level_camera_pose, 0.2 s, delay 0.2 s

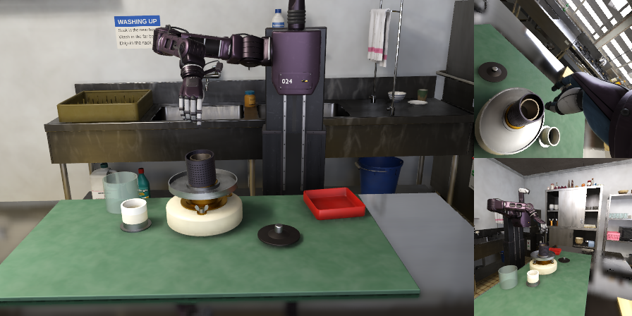R -115 284 1182, 0 100 0, 4 0 -100, 11, tips 13 37 105, 17 79 105, 3 42 106, -10 43 102, -23 51 92. Base. Camera 601, -1 32 95, 100 2 0
R471571546500600500504500400011t500500500i500500500m500500500r500500500l500500500 B500500500

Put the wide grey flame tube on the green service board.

R474586542500600500505500400045t499468500i500495500m500531500r500529500l499521500
